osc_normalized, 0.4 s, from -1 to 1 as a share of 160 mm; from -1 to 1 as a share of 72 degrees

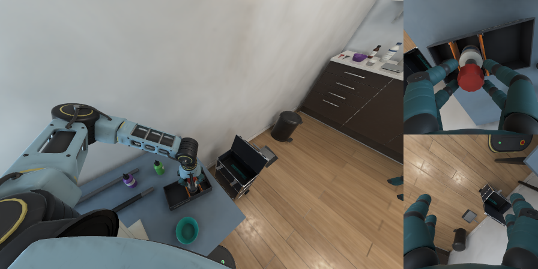R 370 -434 1195, 0 0 -100, 0 100 0, 112, tips 19 -66 131, 19 66 131, -19 66 131, -19 -66 131. L 355 146 917, 1 0 -100, -48 87 0, 35, tips 19 26 131, 19 -26 131, -19 -26 131, -19 26 131. Base. Head 18 48. Camera 128 23 1500, 63 21 -74, 31 -95 0

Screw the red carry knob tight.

[0.000, 0.000, 0.000, 0.000, 0.000, 0.000, -1.00, 0.000, 0.000, 0.000, 0.000, 0.000, 0.000, 0.000, 0.000, 0.000, 0.000, 0.000, 0.000, -0.003, -0.001, 0.021, 0.001, 0.001, 0.283, 0.42, 0.000, 0.000, 0.000, 0.000, 0.000, 0.000, 0.000, 0.000, 0.000, 0.000, -0.006, 0.001, 0.000, 0.000, 0.000, 0.000, 0.000]
